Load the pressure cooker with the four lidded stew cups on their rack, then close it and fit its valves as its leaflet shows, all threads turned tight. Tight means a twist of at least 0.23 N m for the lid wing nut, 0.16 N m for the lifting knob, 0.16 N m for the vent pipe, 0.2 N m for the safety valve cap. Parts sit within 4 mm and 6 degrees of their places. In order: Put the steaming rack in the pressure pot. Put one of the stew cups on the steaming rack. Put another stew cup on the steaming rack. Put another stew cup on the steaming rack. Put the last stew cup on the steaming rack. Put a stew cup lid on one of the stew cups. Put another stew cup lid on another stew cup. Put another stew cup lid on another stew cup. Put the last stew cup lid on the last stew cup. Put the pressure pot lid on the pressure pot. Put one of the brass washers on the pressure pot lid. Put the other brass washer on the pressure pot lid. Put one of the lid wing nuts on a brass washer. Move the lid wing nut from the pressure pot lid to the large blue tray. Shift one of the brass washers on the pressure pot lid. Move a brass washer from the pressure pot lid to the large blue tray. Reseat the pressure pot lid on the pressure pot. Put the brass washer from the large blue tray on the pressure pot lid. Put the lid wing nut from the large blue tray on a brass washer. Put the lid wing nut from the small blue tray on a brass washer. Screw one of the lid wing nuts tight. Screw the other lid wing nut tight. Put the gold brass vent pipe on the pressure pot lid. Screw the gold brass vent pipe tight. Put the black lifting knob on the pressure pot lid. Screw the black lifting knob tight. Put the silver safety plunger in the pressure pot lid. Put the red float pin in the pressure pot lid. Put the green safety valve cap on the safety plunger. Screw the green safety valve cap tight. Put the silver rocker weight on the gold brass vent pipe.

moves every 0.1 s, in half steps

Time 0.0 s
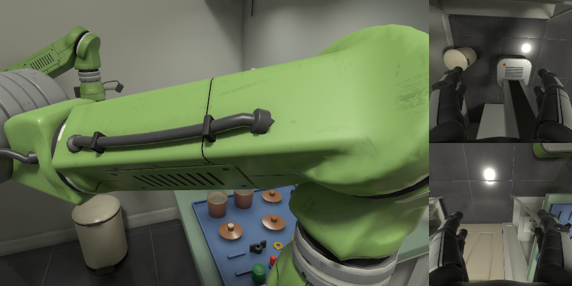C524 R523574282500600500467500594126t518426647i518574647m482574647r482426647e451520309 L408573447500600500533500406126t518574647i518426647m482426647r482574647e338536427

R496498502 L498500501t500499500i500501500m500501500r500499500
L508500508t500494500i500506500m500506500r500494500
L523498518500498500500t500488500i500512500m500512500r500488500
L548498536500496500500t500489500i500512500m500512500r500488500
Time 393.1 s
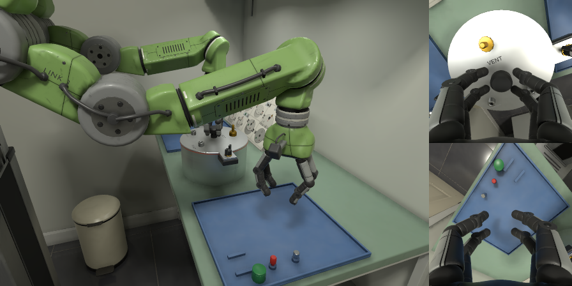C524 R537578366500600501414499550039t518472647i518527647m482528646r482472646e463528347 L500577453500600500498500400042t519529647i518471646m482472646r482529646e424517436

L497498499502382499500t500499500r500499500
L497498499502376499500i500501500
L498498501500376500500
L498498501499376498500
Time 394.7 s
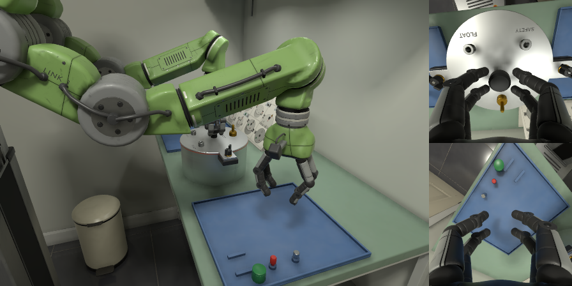C524 R537578366500600501414499550039t518472647i518527647m482528646r482472646e463528347 L500576453500600500479500598040t519528647i518472647m482472647r482528646e426531437

L497498499500376500500
L497498499500376500500e504506500
L498498501500376500500
L498498501502376499500
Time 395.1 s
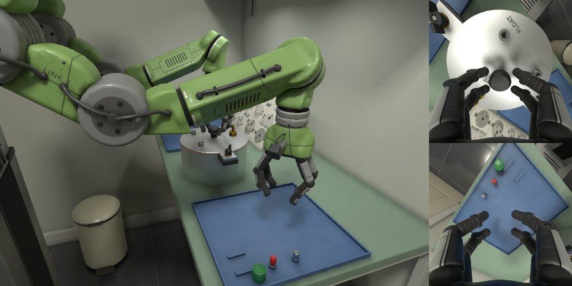C524 R537578366500600501414499550039t518472647i518527647m482528646r482472646e463528347 L500576453500600500407499536040t519528647i518472647m482472647r482528646e427533437

L498500501502376499500
L497500499499378498500
L497498499499376498500
L498498501500378500500
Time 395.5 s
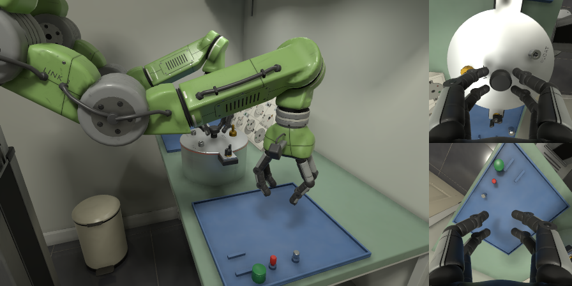C524 R537578366500600501414499550039t518472647i518527647m482528646r482472646e463528347 L500576453500600500413500451040t519528647i518472647m482472647r482528646e427536437

L498498501500410500500
L497498499500458500500
hold
hold
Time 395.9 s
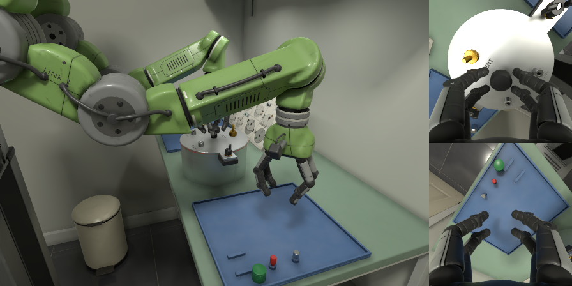C524 R537578366500600501414499550039t518472647i518527647m482528646r482472646e463528347 L500576453499600500439500421040t519528647i518472647m482472647r482528646e428537437

L497500499501502497500t500499500i500501500m500501500
L498500496t500495500i500505500m500505500r500496500
L498498496499502498500
Lt500495500i500505500m500505500r500496500
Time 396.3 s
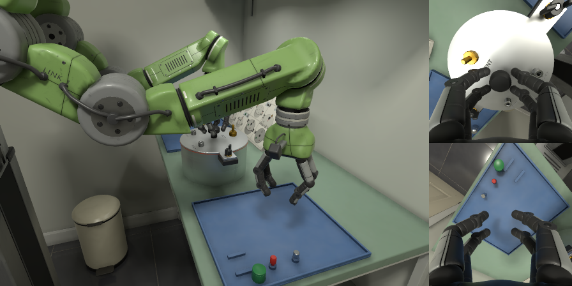C524 R537578366500600501414499550039t518472647i518527647m482528646r482472646e463528347 L500576452501600500438501422033t519524647i518475647m482476647r482526646e427537437

Lt500495500i500505500m500505500r500496500
Lt500495500i500505500m500505500r500496500
Lt500495500i500505500m500505500r500496500
Lt500495500i500505500m500502500r500496500
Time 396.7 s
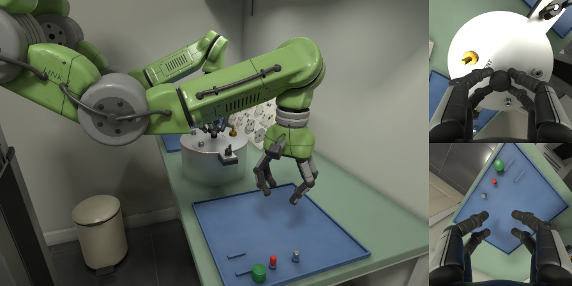C524 R537578366500600501414499550039t518472647i518527647m482528646r482472646e463528347 L500576452501600500438501422023t519519647i518480647m482480647r482522646e427537437

L496500500500506500500t499500500i500502500m500500499r500496500
L496500500500514500500t500499499m500502499r500499500
L497500499500532500500t500491496i500514495m500515495r500489496
L497500499500552500500t500482492i500526488m500526489r500478490
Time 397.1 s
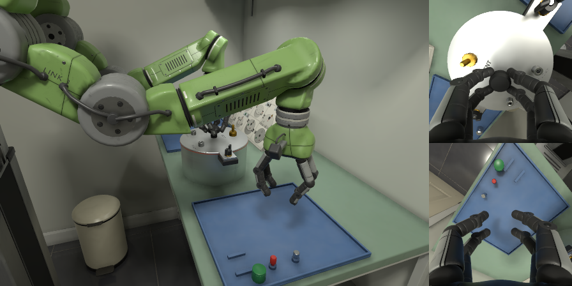C524 R537578366500600501414499550039t518472647i518527647m482528646r482472646e463528347 L500576452501600500430501429019t519517646i518482647m482481646r482519646e427537437

L497498499500582500500t500477490i500533483m500533484r500470485
L497498499500608500500t500479490m500531484
L497496499502622499500i500530484m500530485
L497496499502624499500
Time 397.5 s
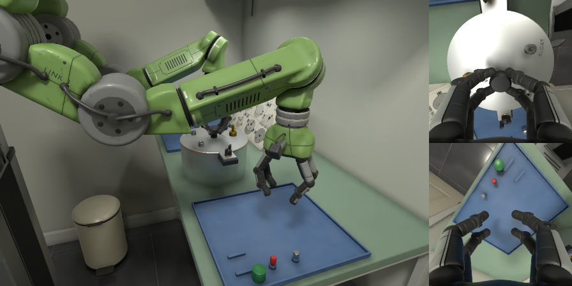C524 R537578366500600501414499550039t518472647i518527647m482528646r482472646e463528347 L500577452500600500402500480015t520515645i518484646m482484646r482517645e427535437

L497496499500624500500
L497496499500624500500
L497496499500626500500
L497498499502626499500
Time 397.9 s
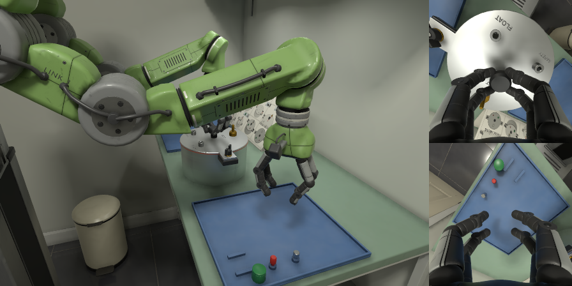C524 R537578366500600501414499550039t518472647i518527647m482528646r482472646e463528347 L500577452501600500422501562015t520515645i518484646m482484646r482517645e426533437

L497498499502624499500
L497496499502624499500
L497496499500624500500
L497496499500624500500
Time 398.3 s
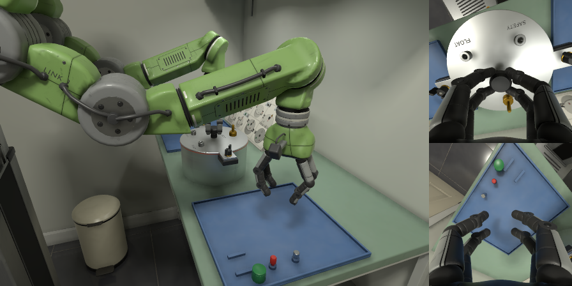C524 R537578366500600501414499550039t518472647i518527647m482528646r482472646e463528347 L500577452500600500509500600015t520515645i518484646m482484646r482517645e425530437

L497496499502626499500
L497496499502626499500
L497496499502624499500
L497496499500624500500
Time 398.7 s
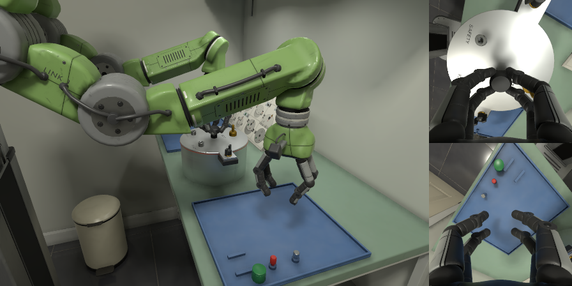C524 R537578366500600501414499550039t518472647i518527647m482528646r482472646e463528347 L500577452500600500583500556015t520515645i518484646m482484646r482517645e425527436

L497496499500624500500
L497498499500624500500
L497496499502624499500
L497496499502626499500
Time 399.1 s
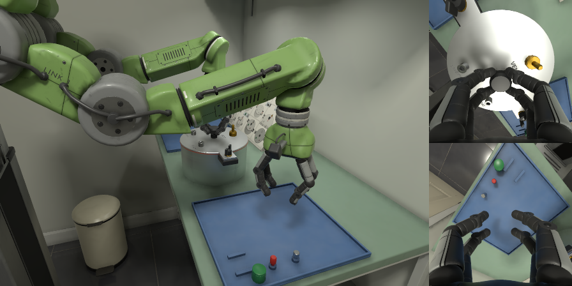C524 R537578366500600501414499550039t518472647i518527647m482528646r482472646e463528347 L500577453500600500599500483015t520515645i518484646m482484646r482517645e424524436

L497498499500626500500
L497496499500624500500t498480491i501530484m501529486r501473487
L497496499500624500500i501530484m501529486r501472487
L497498499500624500500i501530484m501529486r501472487
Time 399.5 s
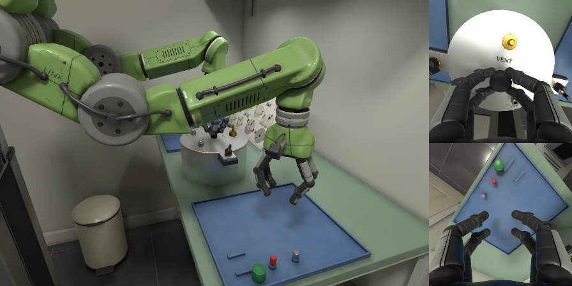C524 R537578366500600501414499550039t518472647i518527647m482528646r482472646e463528347 L500577453500600501539500408015t519515646i518484646m482484646r482517645e424521436

L497498499500624500500i501530483m501529485r501473486
L497498499500616500500i501530483m501529485r501473486
L497498499500576500500i501531483m501529485r501473486
L497496499500532500500i501530483m501529485r501473486
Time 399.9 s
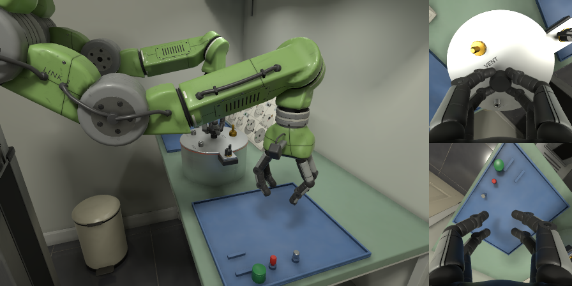C524 R537578366500600501414499550039t518472647i518527647m482528646r482472646e463528347 L500577453500600500466500406015t519515646i518484646m482484646r482516645e424518436

Lt498482492i501527486m501526488r501476489
Lt498486494i501522490m501520491r501482492
Li501522490m502520491r502481492
Li502522490m502521491r502481492
Lt499486494i502522490m502521491r502481492e498480501
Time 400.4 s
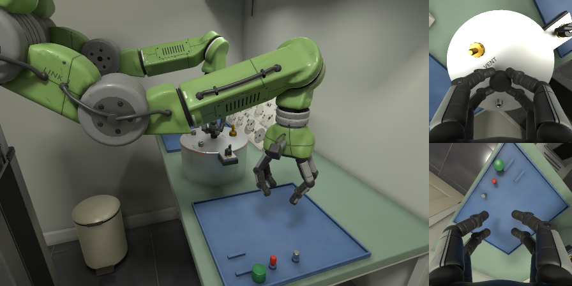C524 R537578366500600501414499550039t518472647i518527647m482528646r482472646e463528347 L500577452500600500464500407015t519515646i518484646m482483646r482517645e424518436

L497496497i502522490m502521491r502481492
Li502522490m502521491r502481492e497484499
Lt499485493i502524488m502522490r502480491
Lt499483492i502527486m502526488r502477489
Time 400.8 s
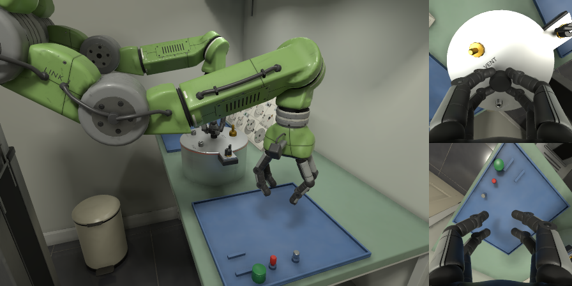C524 R537578366500600501414499550039t518472647i518527647m482528646r482472646e463528347 L500577452500600500464500407015t519515646i518484646m482483646r482517645e424516436

Lt499481491i502529484m502528486r502474487
Lt499490496i501516493m501515494r501486494
L497496497500498500500t500501500i500500501m500500501r500500501
Li500499500m500499500r500501500
L497496499500496500500t500502500i500499500m500499500r500502500
L497498499500492500500t500502500i500499499m500499499r500502499
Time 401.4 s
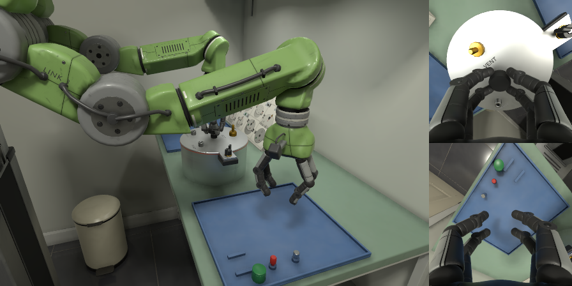C524 R537578366500600501414499550039t518472647i518527647m482528646r482472646e463528347 L500577452500600500465500406020t519517646i518481647m482480647r482518646e424516436

L497498499500488500500t500503500i500499499m500499499r500503500
L497498499500478500500t499509500i500491499m500492499r500510500
L497498499500460500500i500490500m500491500r500509501
L496498500500432500500t499507500i500491500r500506501
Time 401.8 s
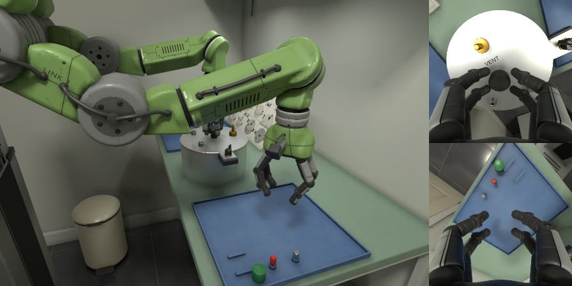C524 R537578366500600501414499550039t518472647i518527647m482528646r482472646e463528347 L500576452500600500481500402035t519525646i518474646m482474646r482526646e424517436

L496498502499404498500i500497501m500497501
L498500501499384498500
L497500499500376500500i500501500m500501500
L497498499500376500500
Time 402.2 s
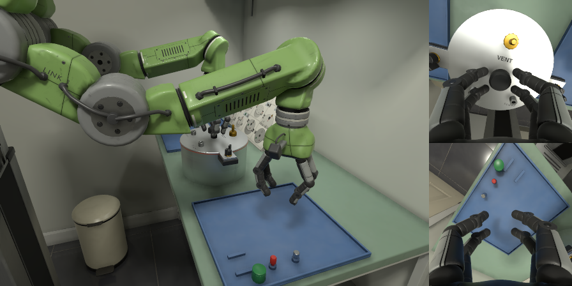C524 R537578366500600501414499550039t518472647i518527647m482528646r482472646e463528347 L500576452500600500563500422041t518528646i518471647m482471647r482528647e424520436

L497498499500376500500i500501500
L498498501500376500500
L498498501500376500500
L497498499500376500500
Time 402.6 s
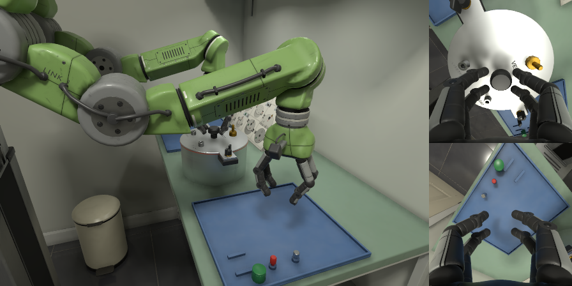C524 R537578366500600501414499550039t518472647i518527647m482528646r482472646e463528347 L500576452500600500600500498040t518528646i518472647m482472647r482528647e424524436

L497498499500376500500
L497498499500376500500
L498500501500378500500
L498498501500376500500
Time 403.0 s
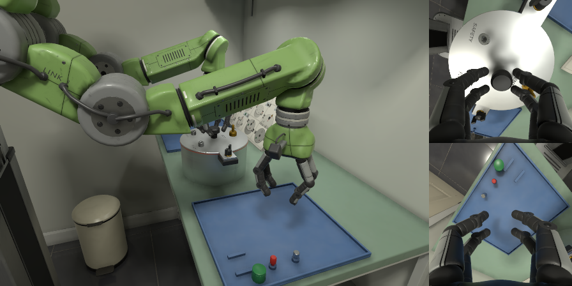C524 R537578366500600501414499550039t518472647i518527647m482528646r482472646e463528347 L500576452500600500565500576040t518528646i518472647m482472647r482528647e425527436

L498498501500376500500e505510502
L497498499499376498500
L497500499500376500500
L497500499500376500500
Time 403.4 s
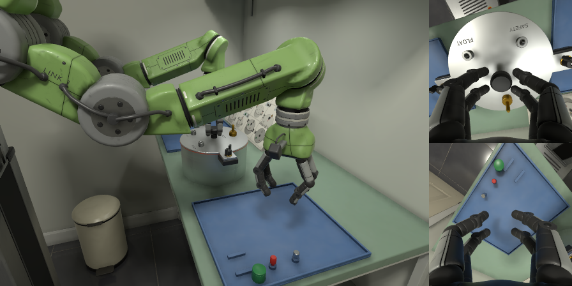C524 R537578366500600501414499550039t518472647i518527647m482528646r482472646e463528347 L499576452500600500494500600040t518528646i518472647m482472647r482528647e425530436

L498498501500378500500
L498500501500378500500
L498498501499376498500
L497500499499376498500
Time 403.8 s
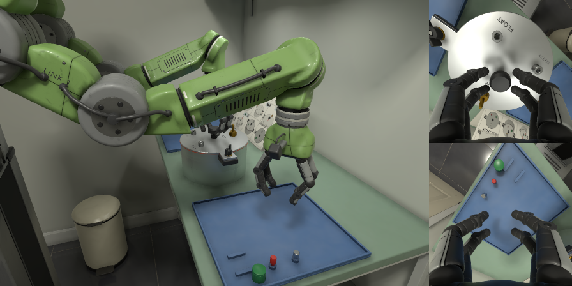C524 R537578366500600501414499550039t518472647i518527647m482528646r482472646e463528347 L500576452501600500414500550040t518528646i518472647m482472647r482528647e426533437

L497498499500376500500
L497498499498376501500
L497498499500376500500
L498500501500376500500
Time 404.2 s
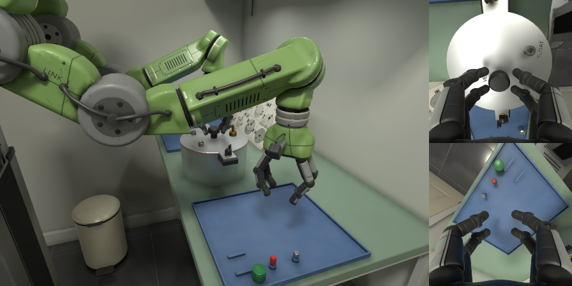C524 R537578366500600501414499550039t518472647i518527647m482528646r482472646e463528347 L499576452500600500406500466040t518528646i518472647m482472647r482528647e427536437

L498498501500376500500
L498498501499402498500
L498498501499450498500
L497500499500486500500
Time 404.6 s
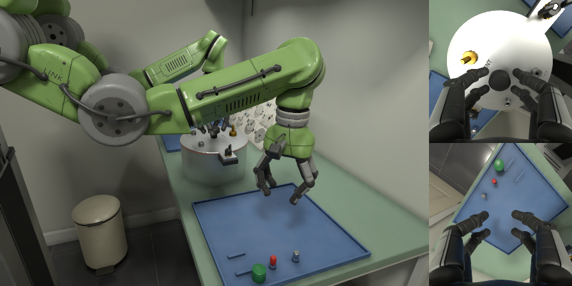C524 R537578366500600501414499550039t518472647i518527647m482528646r482472646e463528347 L500576452500600500438500421040t518528646i518472647m482472647r482528647e427537437

hold
hold
L498500501t500496501i500505500m500505500r500495500
hold
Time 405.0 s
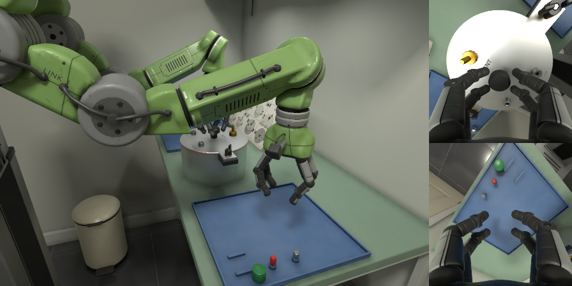C524 R537578366500600501414499550039t518472647i518527647m482528646r482472646e463528347 L500576452500600500438500421038t518527646i518473647m482473647r482527647e427537437

L498500501t500496500i500506500m500505500r500495500
Lt500494500i500506500m500505500r500495500
Li500505500m500505500r500495500
Lt500495500i500506500m500505500r500495500
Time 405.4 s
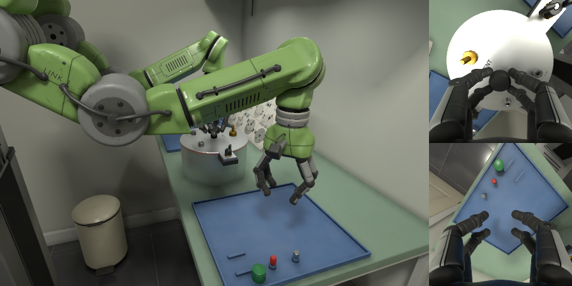C524 R537578366500600501414499550039t518472647i518527647m482528646r482472646e463528347 L500577452500600500438500422025t518520647i518479647m482479647r482521647e427537437

Lt500495500i500501500m500505500r500495500
Lt500495500m500500499r500495500
L497500499500506500500t500495498i500509497m500507498r500493498
L498500501500514500500t500488494i500523491m500520492r500482492
L498498501500532500500t500480490i500533484m500532485r500472485
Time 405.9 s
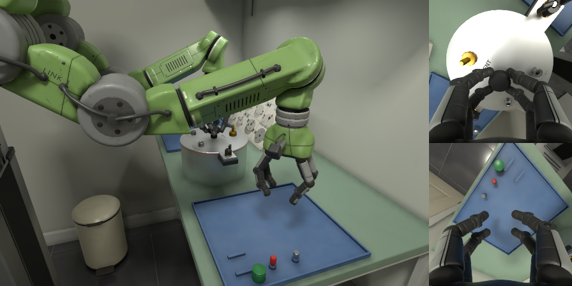C524 R537578366500600501414499550039t518472647i518527647m482528646r482472646e463528347 L500577452500600500435500424019t518516646i518481647m482481646r482516646e428537437

L498498501500552500500t500479490i500534483m500532484r500470484
L497498499500582500500i500532483
L497496499500608500500i500531484m500529485
L497496499500622500500
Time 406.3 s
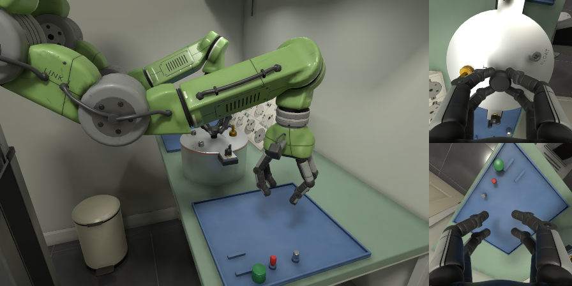C524 R537578366500600501414499550039t518472647i518527647m482528646r482472646e463528347 L500577453500600500409500459016t519516646i518483646m482484646r482516646e427536437

L497496499500624500500
L497498499500624500500
L497498499500624500500
L497496497500626500500
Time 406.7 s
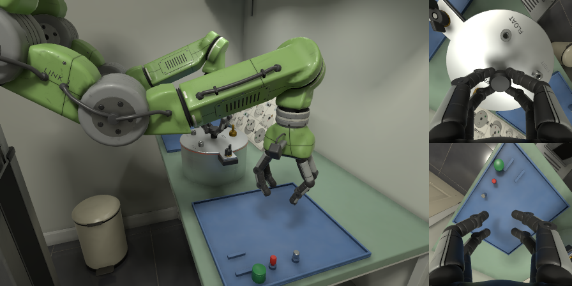C524 R537578366500600501414499550039t518472647i518527647m482528646r482472646e463528347 L500577453500600500415500553016t519516646i518483646m482484646r482516646e427534437

L497498497500626500500
L497498497500624500500
L497496497500624500500
L497496497500624500500
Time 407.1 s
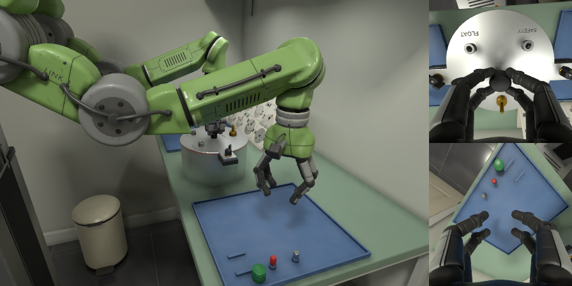C524 R537578366500600501414499550039t518472647i518527647m482528646r482472646e463528347 L500577453500600500476500597016t519516646i518483646m482484646r482516646e426532437

L497498497500626500500
L497496499500624500500
L497496497500624500500
L497496499500624500500
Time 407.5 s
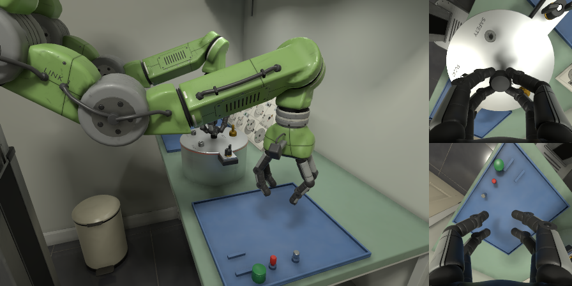C524 R537578366500600501414499550039t518472647i518527647m482528646r482472646e463528347 L500577452500600500568500573016t519516646i518484646m482484646r482516646e425529437

L497496499500626500500
L497496499500626500500
L497496499500626500500
L497496499500624500500
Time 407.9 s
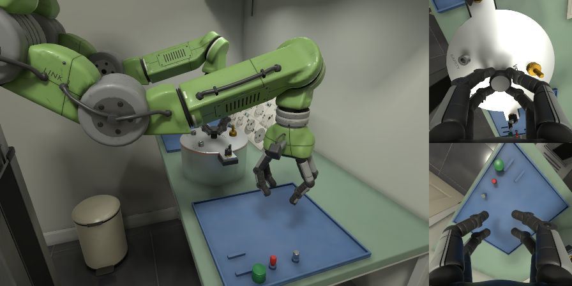C524 R537578366500600501414499550039t518472647i518527647m482528646r482472646e463528347 L500577452500600500600500505016t519516646i518483646m482484646r482516646e425526436

L497496499499624498500
L497498499499624498500
L497496499500624500500
L497496499500624500500
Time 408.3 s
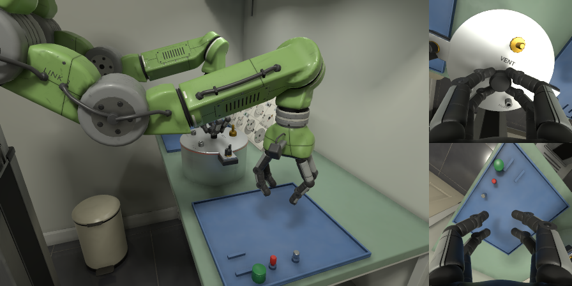C524 R537578366500600501414499550039t518472647i518527647m482528646r482472646e463528347 L500577452500600500567500426016t519516646i518483646m482484646r482516646e424522436

L497498499500624500500
L497496499500626500500
L497496499500616500500
L497498499500576500500i501531484m501529485r501471484
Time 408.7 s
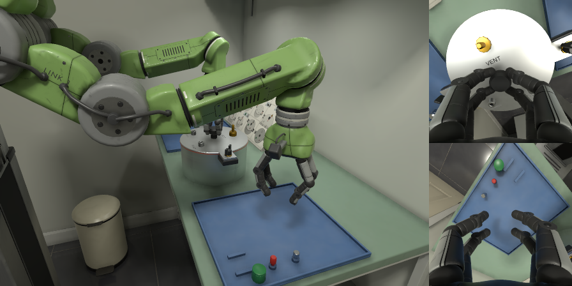C524 R537578366500600501414499550039t518472647i518527647m482528646r482472646e463528347 L500577452500600500477500403016t519515646i518483646m482484646r482516646e424519436

Li501531484m501529485r501471484
L497496499500506500500i501531484m501529485r501471484
Li501531483m501529485r501471484
Lt498480490i501531483m502529485r501471484
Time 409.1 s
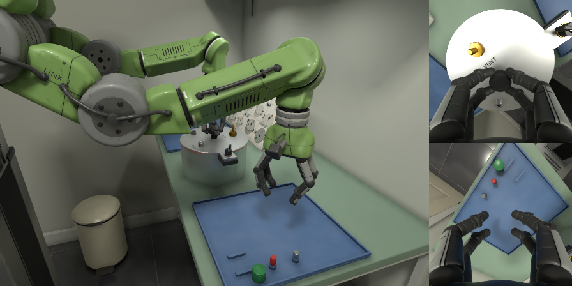C524 R537578366500600501414499550039t518472647i518527647m482528646r482472646e463528347 L500577452500600500463500407016t519515646i518483646m482484646r482516646e424519436

Lt499485493i501524489m501522490r501477489
L497496499500498500500t500495498i500509497m500508497r500492497
L497496499500496500500t501500500i500499500m500499500r500501500
L497498499500494500500t500501500i500499500r500501500
L497498499500494500500t500502500i500499500m500499500r500501500
